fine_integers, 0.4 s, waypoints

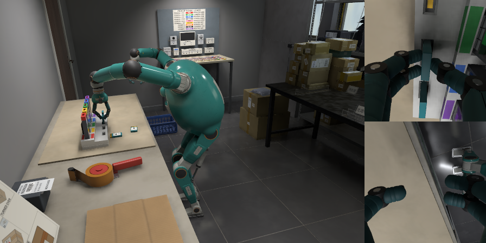R 362 -295 140, 1 1 -100, -99 12 -1, 44, tips 0 -32 130, 12 30 131, -12 30 131. L 531 244 87, -1 0 -100, 98 21 -1, 6, tips 0 13 145, 12 -10 146, -12 -10 146. Base. Camera 160 1725 637, -6 -92 -38, -100 8 -3
36222,-29511,13979,-20774,23412,-7,4446,0,-3152,13004,1151,3035,13113,-1152,2973,13085,53074,24429,8690,-19676,-24372,86,562,0,1266,14498,1152,-982,14624,-1151,-1031,14602,0,0,0

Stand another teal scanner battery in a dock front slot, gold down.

36371,-28809,14095,-21476,22764,-6,4461,0,-3196,13007,1152,2972,13102,-1151,2928,13073,53095,24426,8613,-19674,-24391,72,0,0,467,14198,1152,-175,14318,-1152,-426,14395,1,-8,0
